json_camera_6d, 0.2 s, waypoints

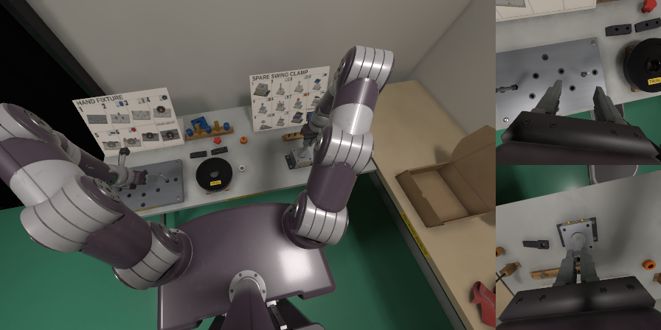R 275 -99 855, -1 46 89, -98 18 -10, 13. L -423 51 780, 6 9 99, 99 13 -7, 60. Base. Camera 882, 0 -46 -89
{"right": {"position": [0.275, -0.099, 0.855], "rotation": [0.207, 0.870, -0.448, -0.978, 0.180, -0.102], "gripper": 0.013}, "left": {"position": [-0.423, 0.051, 0.780], "rotation": [0.140, -0.987, 0.080, 0.988, 0.135, -0.072], "gripper": 0.060}, "base": [0.000, 0.000, 0.000]}

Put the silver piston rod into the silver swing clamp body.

{"right": {"position": [0.274, -0.095, 0.863], "rotation": [0.215, 0.865, -0.453, -0.977, 0.190, -0.101], "gripper": 0.000}, "left": {"position": [-0.423, 0.051, 0.780], "rotation": [0.147, -0.986, 0.079, 0.987, 0.141, -0.078], "gripper": 0.060}, "base": [0.000, 0.001, -0.001]}
